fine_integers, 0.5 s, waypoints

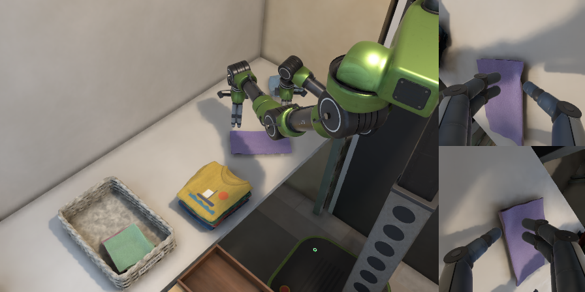R 459 -192 893, -28 35 -89, -55 70 45, 30, tips 0 -24 146, 12 23 147, -12 22 147. L 602 -53 894, -22 32 -92, 52 -76 -39, 33, tips 0 26 146, 12 -24 147, -12 -24 147. Base. Camera -140 978 2050, 44 -54 -72, -77 -64 1
45946,-19191,89330,9586,-27580,-6536,2968,0,-2417,14570,1152,2290,14684,-1152,2231,14710,60209,-5330,89370,-26335,-8070,1669,3276,0,2561,14551,1151,-2438,14652,-1151,-2412,14664,0,0,0

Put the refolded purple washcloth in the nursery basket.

47828,-25405,95630,3705,-29792,-8862,2981,0,-2397,14562,1151,2302,14678,-1151,2163,14702,54833,-5941,90275,-29180,-293,80,3492,0,2661,14551,1151,-2614,14656,-1152,-2649,14671,1,-7,-4
